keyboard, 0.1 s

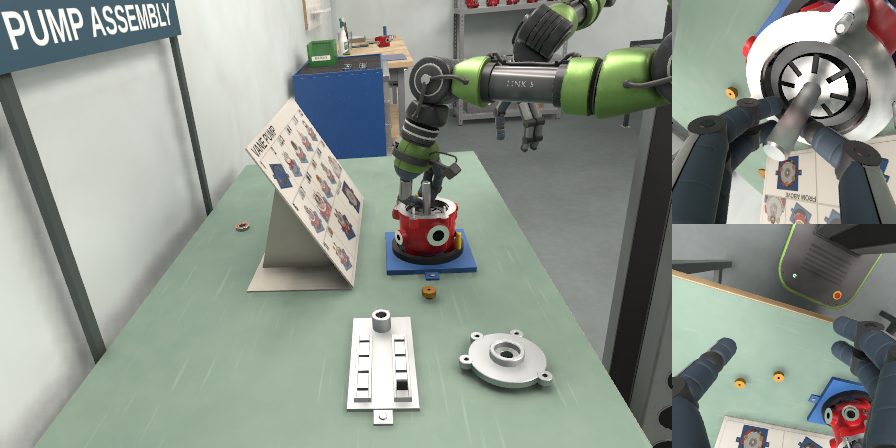R 367 319 1079, 0 100 0, 31 0 -95, 82, tips 0 -51 145, 12 49 146, -12 49 146. L 134 361 887, 15 87 47, -75 41 -52, 5, tips 0 12 146, 12 -10 146, -12 -10 146. Base. Camera 1319, -4 41 91, 100 9 0

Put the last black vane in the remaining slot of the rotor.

L> r12 w2 z2 thumb 0 1 0 index 0 -1 0 middle 0 -2 0
